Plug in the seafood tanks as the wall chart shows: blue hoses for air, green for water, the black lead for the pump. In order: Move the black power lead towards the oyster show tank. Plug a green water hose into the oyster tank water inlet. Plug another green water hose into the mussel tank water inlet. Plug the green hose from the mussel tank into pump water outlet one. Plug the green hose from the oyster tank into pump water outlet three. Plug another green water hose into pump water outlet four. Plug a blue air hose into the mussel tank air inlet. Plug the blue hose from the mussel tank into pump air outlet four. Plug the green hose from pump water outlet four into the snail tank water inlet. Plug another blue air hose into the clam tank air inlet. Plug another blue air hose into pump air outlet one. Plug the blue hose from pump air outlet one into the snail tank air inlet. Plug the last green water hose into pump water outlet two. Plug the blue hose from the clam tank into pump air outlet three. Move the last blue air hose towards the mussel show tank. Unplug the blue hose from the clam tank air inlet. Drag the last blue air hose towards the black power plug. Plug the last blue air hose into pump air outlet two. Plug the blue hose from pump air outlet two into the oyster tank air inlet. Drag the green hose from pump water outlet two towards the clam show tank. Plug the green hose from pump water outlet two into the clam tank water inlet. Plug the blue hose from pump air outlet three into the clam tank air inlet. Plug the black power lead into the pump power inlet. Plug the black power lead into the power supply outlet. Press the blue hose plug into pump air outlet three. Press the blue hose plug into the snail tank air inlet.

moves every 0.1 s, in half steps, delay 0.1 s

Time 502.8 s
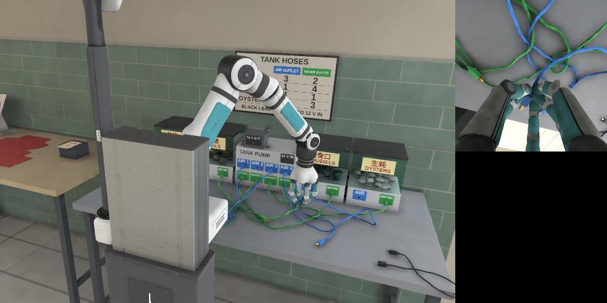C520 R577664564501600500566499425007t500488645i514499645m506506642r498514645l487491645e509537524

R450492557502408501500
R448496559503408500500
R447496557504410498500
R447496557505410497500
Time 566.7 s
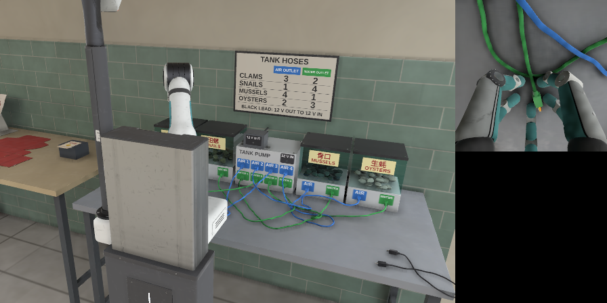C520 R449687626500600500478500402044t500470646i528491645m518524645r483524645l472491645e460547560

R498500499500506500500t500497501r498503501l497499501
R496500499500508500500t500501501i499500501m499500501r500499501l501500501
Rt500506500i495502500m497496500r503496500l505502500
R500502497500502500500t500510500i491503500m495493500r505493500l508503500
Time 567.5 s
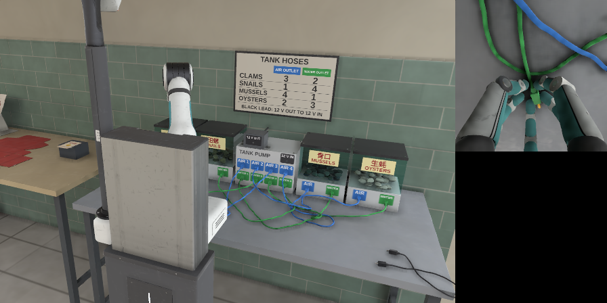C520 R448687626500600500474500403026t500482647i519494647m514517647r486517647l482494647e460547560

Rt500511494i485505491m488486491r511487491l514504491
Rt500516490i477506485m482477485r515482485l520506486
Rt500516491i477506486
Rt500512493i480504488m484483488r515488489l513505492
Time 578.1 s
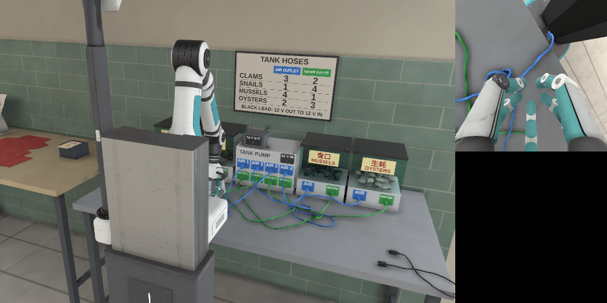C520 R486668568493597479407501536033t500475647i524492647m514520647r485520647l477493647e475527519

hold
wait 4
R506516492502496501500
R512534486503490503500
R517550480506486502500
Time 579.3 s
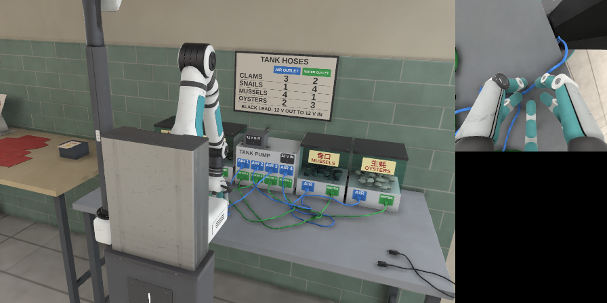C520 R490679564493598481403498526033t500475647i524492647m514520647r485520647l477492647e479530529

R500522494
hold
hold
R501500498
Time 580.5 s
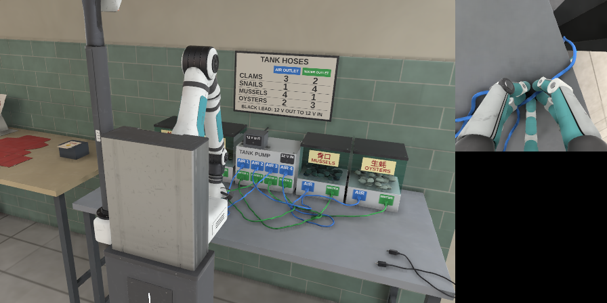C520 R490686563494598482403499524017t500484647i517494648m510514647r490514647l483494647e481532534

Rt500502500i497502499m498497499r502498500l502501500
R501500498t500503501m498497501r502498501l502501501
R501502498t500502502i502501501m502501501r501498502l501501502
Rt500504500i502501500r503496500l503502500
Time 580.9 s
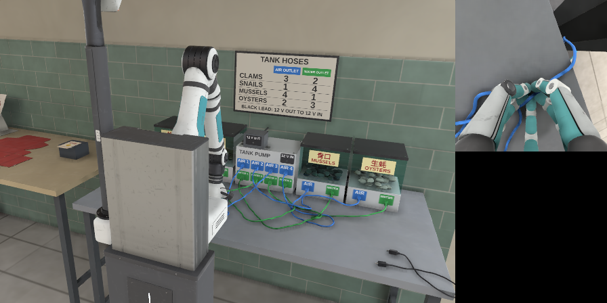C520 R490686563494598482403499524011t500488647i514494647m507512647r492511647l487495646e481532534

Rt500506500r503495500l504502501
Rt500506500r504494500l505502500
Rt500507500r501497500l506502500
Rt500509499r500498498l508503501
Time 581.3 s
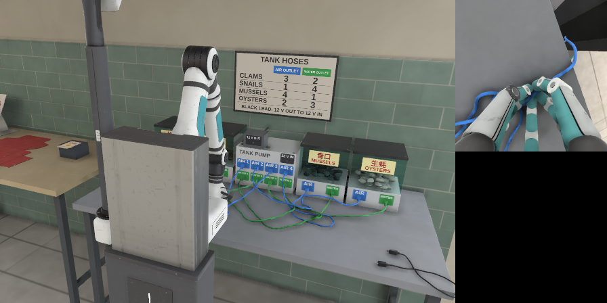C520 R490686563494598482403499524008t500491649i517493647m509513647r495510649l489496648e481532534

R500496497t500509498l509503500
R500488500t500510495i493503496m496495497r505488496l510503494
R502478504t500516489i483506491m490486491r512479490l520505484
R503466505t500523484i474510483m484478483r518470481l531507475
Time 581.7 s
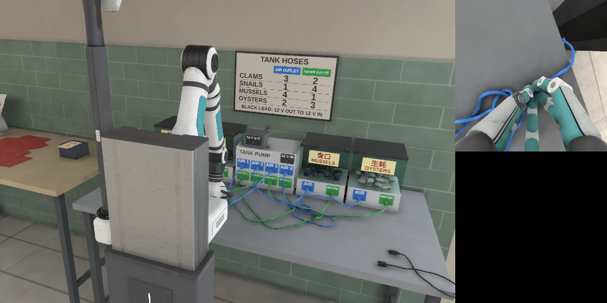C520 R490685563494598482403499524006t500494650i517493647m509513647r495511649l490499651e480531533

R505466504t500525482i472511480m483477480r521468475l534507472
R503474503t500524483
R502484501r518470474
hold
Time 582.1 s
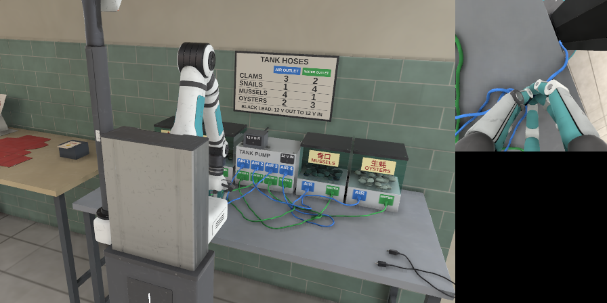C520 R491678565494598482403499524000t500496648i510494644m508510645r499506649l491500649e478529527

hold
hold
hold
hold
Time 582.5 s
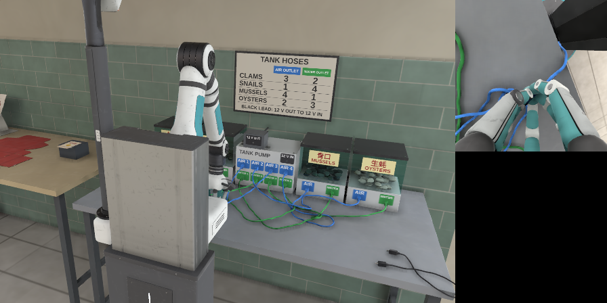C520 R491678565494598482403499524000t500496648i510494644m508510645r499506649l491500649e478529526

hold
hold
hold
hold
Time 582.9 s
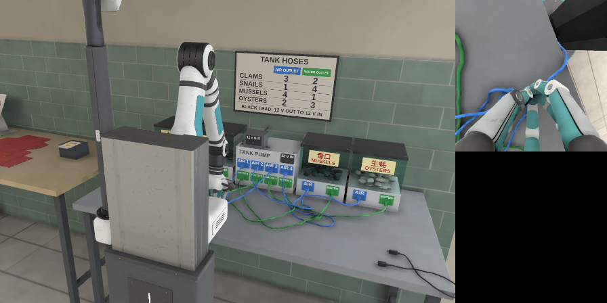C520 R491678565494598482403499524000t500496648i510494644m508510645r499506649l491500649e478529526

R500492500
R500482500
R497468500500502500500
R496456499498504499500
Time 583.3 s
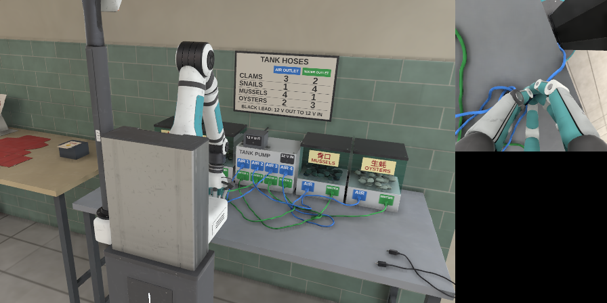C520 R491675565494598482403499525000t500496648i510494644m508510645r499506649l491500649e477528524

R494446500498504499500
R493438502497504500500
R492434504497506500500
R491434505498506499500
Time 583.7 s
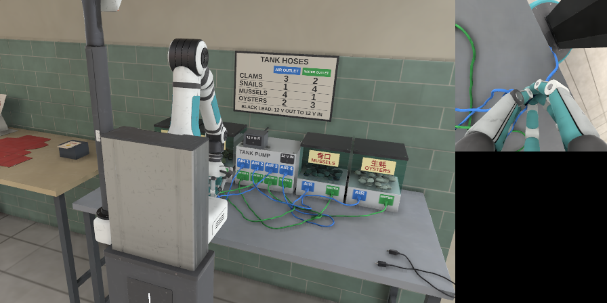C520 R489665565494598481404500527000t500496648i510494644m508510645r499506649l491500649e474526514

R489436507500508497500
R485438511500510497500
R483440517500514497500
R482442519503516497500
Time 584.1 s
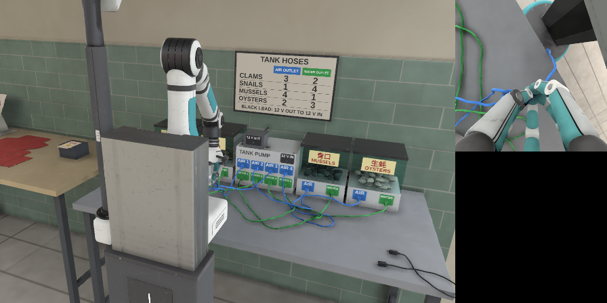C520 R486649568495598481406502535000t500496648i510494644m508510645r499506649l491500649e470525502

R479440519504516495500
R478440520504516495500
R476442522504516495500
R475446523504518495500
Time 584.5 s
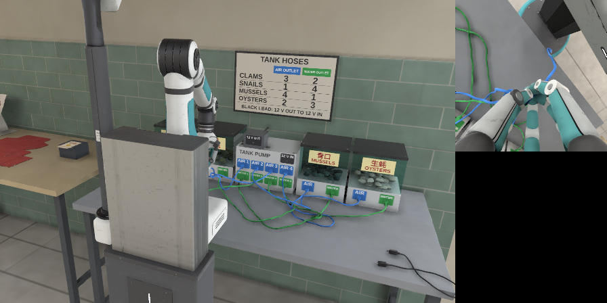C520 R481636573497599485411505546000t500496648i510494644m508510645r499506649l491500649e469525495

R471452528504522495500
R466456534505524497500
R458464541508528496500
R451472545509534495500
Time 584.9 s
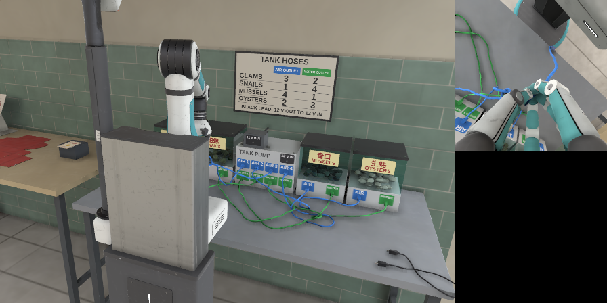C520 R474626580499599489421506561000t500496648i510494644m508510645r499506649l491500649e469526492

R449476549511536496500
R450476550510536498500
R456478544510532501500
R462482536509528502500
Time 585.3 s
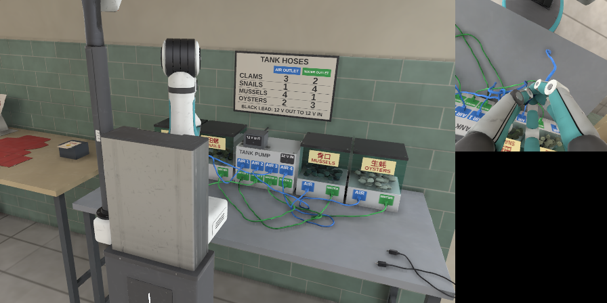C520 R463621591500600496440504580000t500496648i510494644m508510645r499507649l491500649e470525497

R472486524507520501500
R483490514504512501500
R492494506
hold
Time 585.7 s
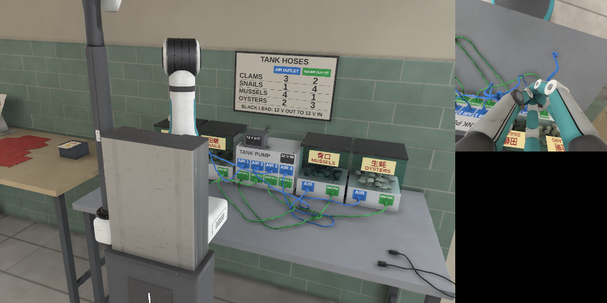C520 R457619596500600500452500587000t500496648i510494644m508510645r499507649l491500649e470525500

hold
hold
hold
hold
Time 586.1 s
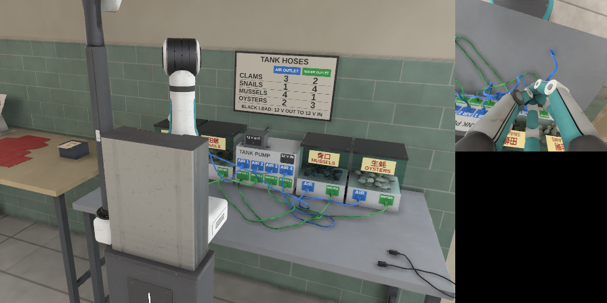C520 R457619597499600500452500588000t500496648i510494644m508510645r499507649l491500649e470525500

hold
hold
hold
hold
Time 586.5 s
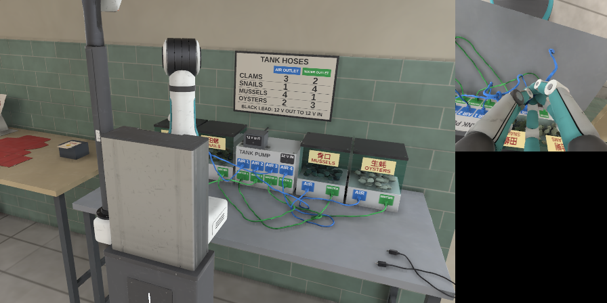C520 R457619597499600500452500588000t500496648i510494644m508510645r499507649l491500649e470525500

R503506497501502498500
R505516497501506498500
R508530496500510500500
R511546496500514500500
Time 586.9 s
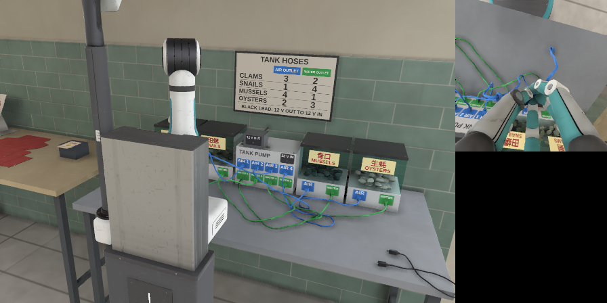C520 R458622597500600500455500589000t500496648i510494644m508510645r499507649l491500649e470525501

R517558496500518500500
R524566494500520500500
R530572492502520501500
R535574490502520501500
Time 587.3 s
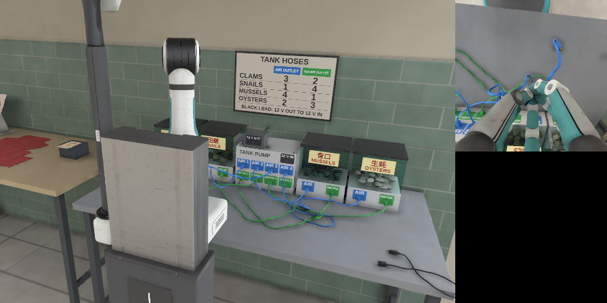C520 R461635596500600500467500595000t500496648i510494644m508510645r499507649l491500649e470525505

R536574488500522500500
R536574488501522498500
R536572491501518498500
R536568491500516500500
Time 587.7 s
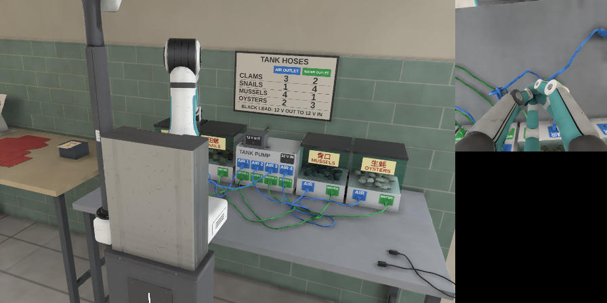C520 R469652594500600500483500599000t500496648i510494644m508510645r499507649l491500649e470526513

R535566490500516500500
R535564490501516498500
R535562490501514498500
R533560491500512500500
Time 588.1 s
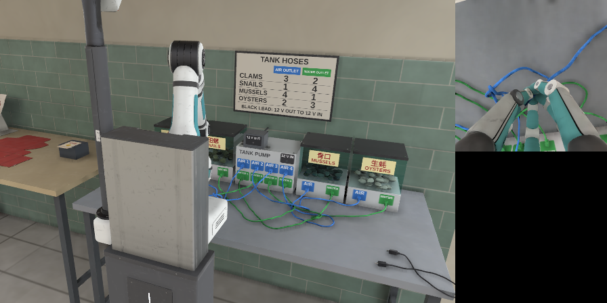C520 R476667592500600500495500600000t500496648i510494644m508510645r499507649l491500649e472528523

R530556492500512500500
R528548492503510500500
R521534494503508500500
R514520496i478510482m483478480r517470474l532507474
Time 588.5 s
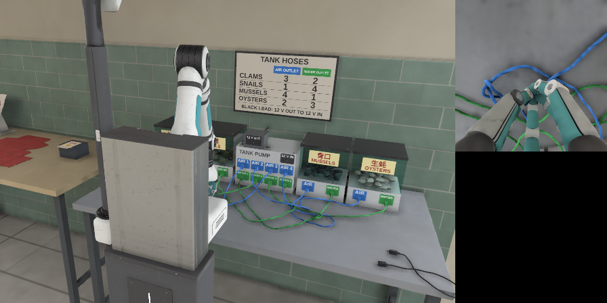C520 R483679591499600500503500600000t500496648i510494644m508510646r499507649l491500649e475531534

R507508498t500510491i489507490m490487488r509482485l520503484
Rt500486498i510500499m503506498r492506496l493495495
Rt500470500i525495502m513520501r480523498l474489498
Rt500468501i528495504m516523503r477527499l471489499
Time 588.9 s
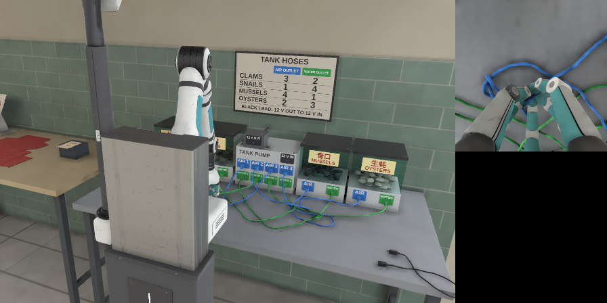C520 R484681591500600500505500600002t500494646i511493643m508511644r499507647l490498647e476532536

Rt500477501i520495503m512517503r482523500l471490500
Ri509497501r492510500l481494499
Ri502499500m501502500
Rl495499500
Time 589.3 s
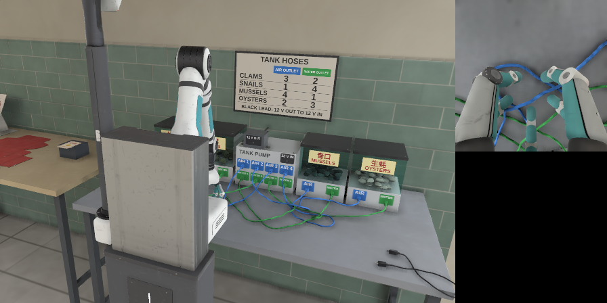C520 R484681590500600500504500600062t500461647i537488647m523532647r477532646l458486645e476532536

Rr500499500l499500501
Rl501501501
Rl503501501
Rl504502501
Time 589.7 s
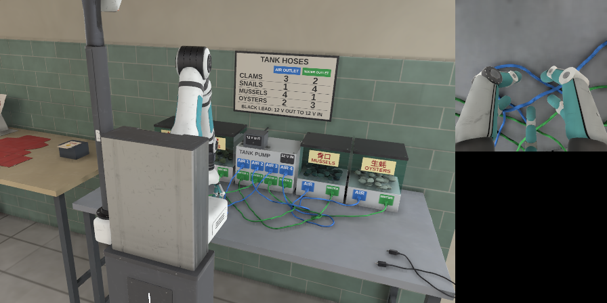C520 R484681590500600500504500600062t500461647i537488647m523532647r477532646l456486646e476532536

R500496497l504502501
R498484499l504502501
R497470497l503501500
R494450498l503501500
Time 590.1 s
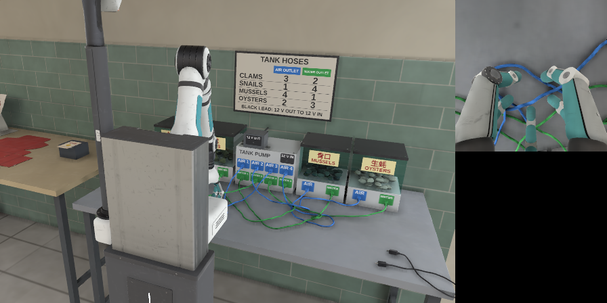C520 R483680590500600500505500600062t500461647i537488647m523532647r477532646l461487647e475532535

R490438497
R491442498
R494458498
R498476499
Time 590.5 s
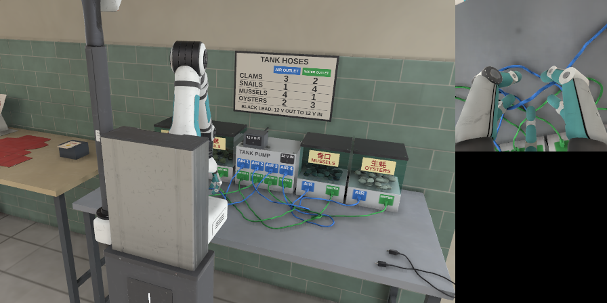C520 R481667590500600501504499600062t500461647i537488647m523532647r477532646l464488647e473528524

hold
hold
hold
hold
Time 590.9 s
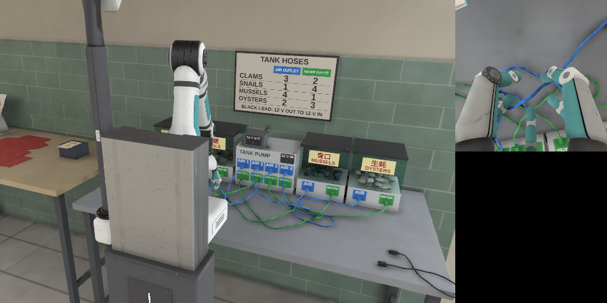C520 R481665590500600500504500600062t500461647i537488647m523532647r477532646l464488647e473528522

R483502499500492500500t500503500i499500500m499499500r501499500l502501500
R462506499500480500500t500505499i496501500m497496500r503497500l504502500
R432512500500464500500i495502500r503496500
R407516503500450500500t500503499i497501499m498497499r502498499l503501499
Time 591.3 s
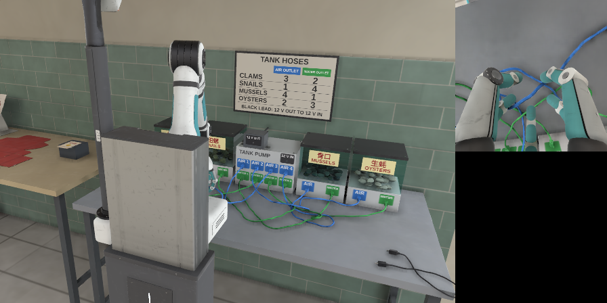C520 R475666591500600500494500600057t500464647i535488647m521530647r478530646l466489647e472528523

R391518503500440500500t500509497i488504496m493490496r507490496l512504495
R384520502500436500500t500501500i498501500m499498500r501499500l502501500
R382520503500438503500t500506498i490503497m494492497r506492497l510504497
R387522502500440503500t500496502i505499502m503504502r497504502l495498502
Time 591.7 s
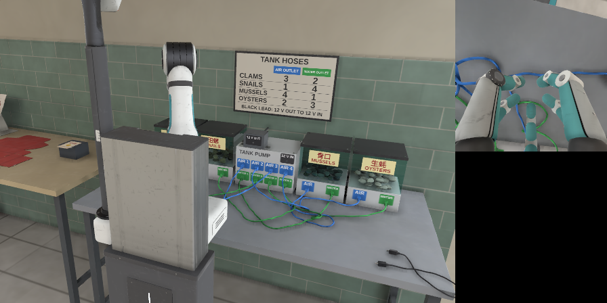C520 R451671592501600500451501587044t500469645i528491645m517524645r482524645l472491645e465529528

R397520502500442503500
R411518501499450502500i506498502
R435514500499464502500
R457508501502476501500
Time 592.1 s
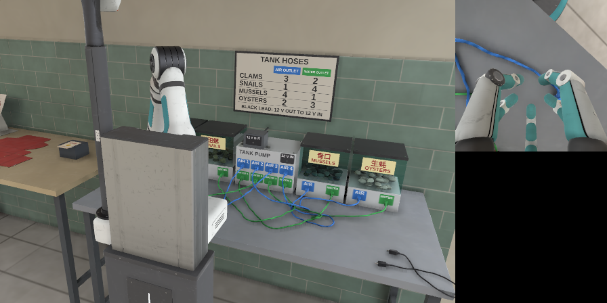C520 R429675593501600499421501561051t500467647i532490646m519527646r480527646l469490646e456533534

R480502499502488501500
hold
R501498498
hold
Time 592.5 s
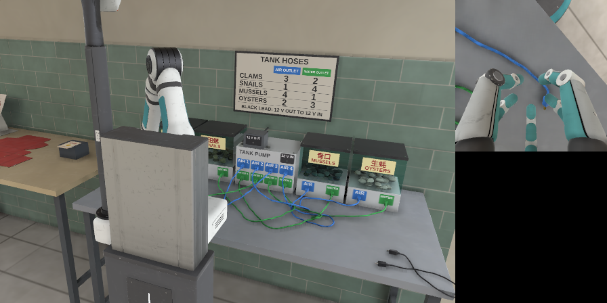C520 R425676593501600500416501555051t500466647i532490646m520527647r480528646l468489646e453534536

R498498499500502503500
R489498501500516503500
R475498502500532500500
R455498504500554500500
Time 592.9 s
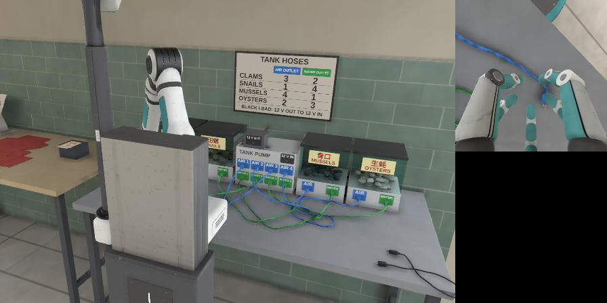C520 R423676593500600500421500562051t500466647i532490646m520527647r480528646l468489646e453534536

R441498505502570501500
R451498503499562502500
R467498501499544502500
R483498501502522501500
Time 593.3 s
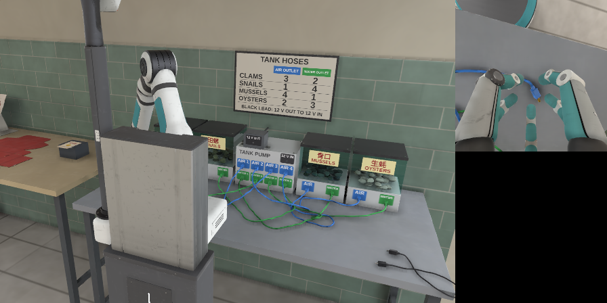C520 R412676594500600500456500590051t500466647i532490646m520527647r480528646l468489646e448536538

R496498499
hold
hold
R510512506500482500500t500502500i499500500m499499500r501499500l501501500
R518526515500466500500t500504500i497501500m498497500r502497500l503501500
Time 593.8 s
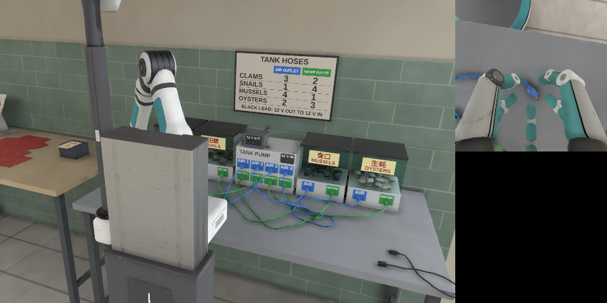C520 R411676595500600500461499592051t500466647i532490646m520527647r480528646l468489646e447536538

R520538520500462500500t500505498i495502498m496495498r503495498l505502498
R518544515500466500500t500501500i500500501m500499500r500499500l500500501
R512536507500478500500i501500500m501500500r500501500l499500500
R504522501t500504499i494502498m497495498r504495498l505502498
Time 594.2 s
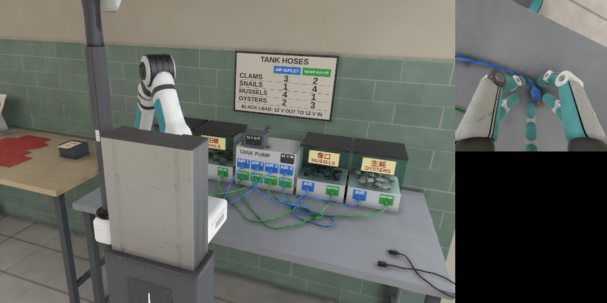C520 R414683598500600500441500581043t500471646i529491645m517524646r482524645l472491645e446540545

Rt500510496i486504494m491489494r508489495l514505494
Rt500515493i480506490m487483490r512483490l520506490
Rt500514494m489485491l516505492
R499504502t500512495i491503496m491489493r509492495l509503496
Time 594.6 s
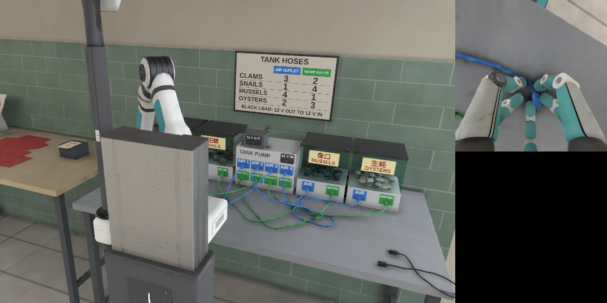C520 R415686598500600499436501577029t500474644i518494641m513517643r486515642l482494641e445542547

Rt500508497i494502498m491491495
Rt500507498r508496498
Rt500507498i494500498r508496497l502501500
Rt500508497m492493495r509495496
